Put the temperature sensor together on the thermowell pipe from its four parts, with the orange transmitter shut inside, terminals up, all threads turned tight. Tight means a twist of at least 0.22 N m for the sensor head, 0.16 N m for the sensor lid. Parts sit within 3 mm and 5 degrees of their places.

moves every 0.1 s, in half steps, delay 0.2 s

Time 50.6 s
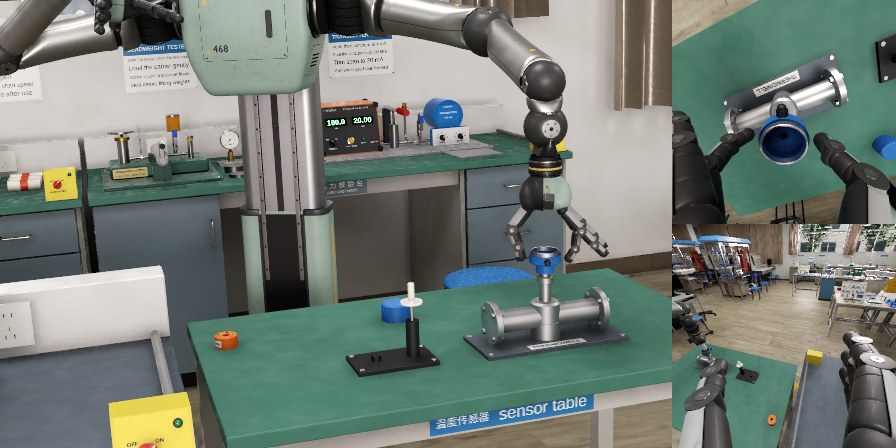C513 R408503704550528418416493446126t500425645i523574647m500574647r477574647e313519789 L590618674500600501402500520068t500544645i523398630m500458647r477398629e575520740

L497496503500496500500t500498500i500499499m500502500
L498496501500492500500t500495500m500505500
L498498501
Lt500495500m500505500
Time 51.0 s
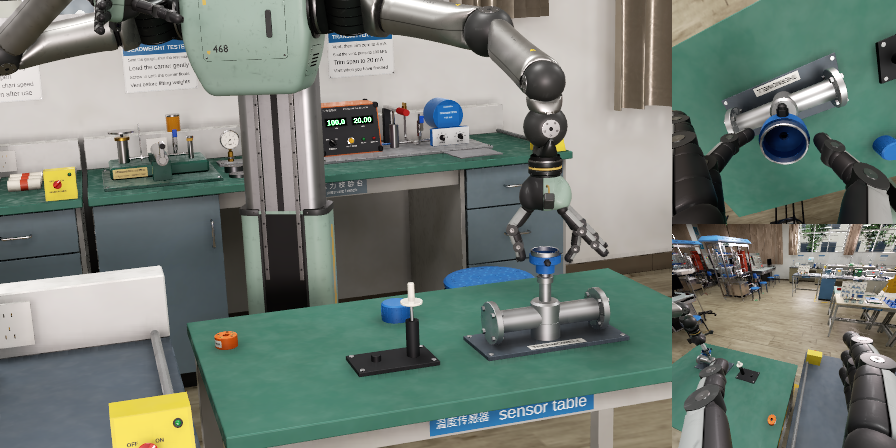C513 R408503704550528418416493446126t500425645i523574647m500574647r477574647e313519789 L590618674500600500402500519068t500544645i523398630m500458647r477398629e575520740

Lt500495500m500505500
Lt500495500m500505500
Lt500495500m500505500
L499496504500506500500t500500501m500501500
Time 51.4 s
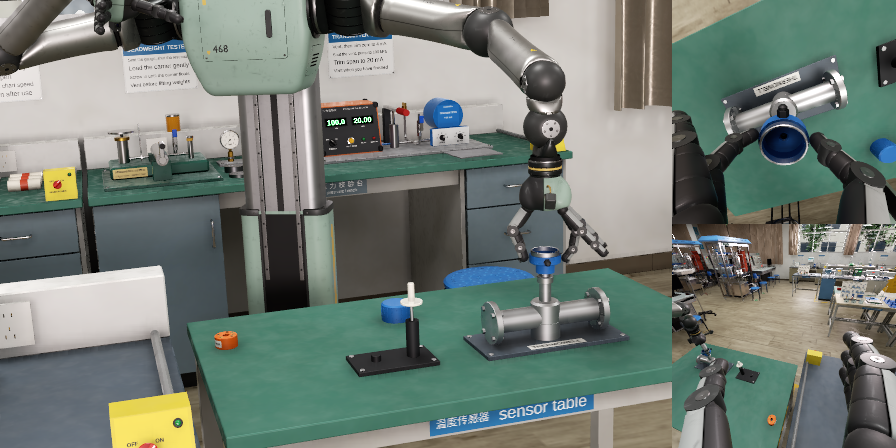C513 R408503704550528418416493446126t500425645i523574647m500574647r477574647e313519789 L590618674500600500401500517057t500539645i523399631m500464647r477398629e575520740

L499496504500534500500t500495499i500499499m500509498r500501501
L499498504500568500500t500489498i500502502m500518496r500504503
L498498501500590500500t500484496i500506505m500524493r500507506
L498496501499604502500i500508506m500523494
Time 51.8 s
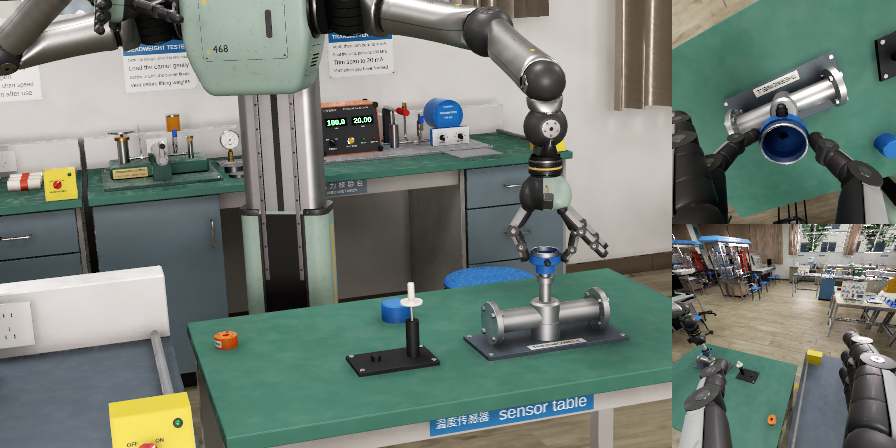C513 R408503704550528418416493446126t500425645i523574647m500574647r477574647e313519789 L590618674500600500406500534052t500536645i523399631m500467647r477398630e575519740

L498496501499608502500t500483496i500508506m500523494r500506505
L498496501498612499500i500506504r500506505
L498496501498612499500i500507504r500506505e499486498
L498496501499612502500
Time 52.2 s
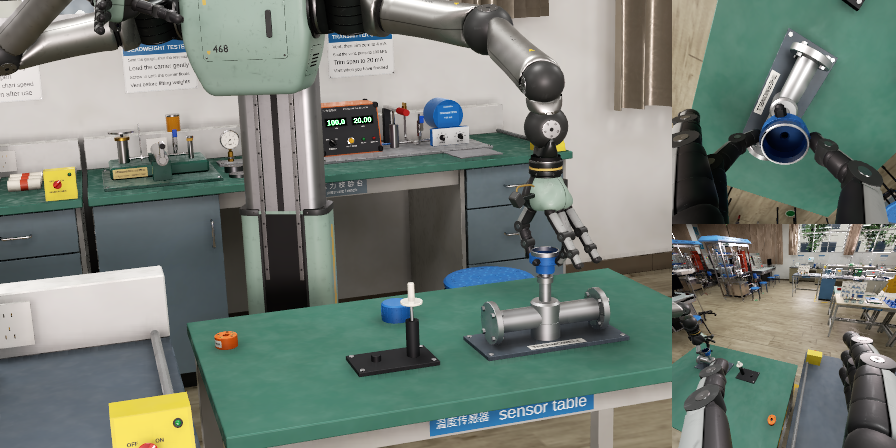C513 R408503704550528418416493446126t500425645i523574647m500574647r477574647e313519789 L590618674499600501447499585050t500536645i523407637m500468646r477404635e575518739

L499496502499612502500i500506504m500523494r500503502
L499496502500610500500i500507503
L499494502500610500500
L499494502498610499500
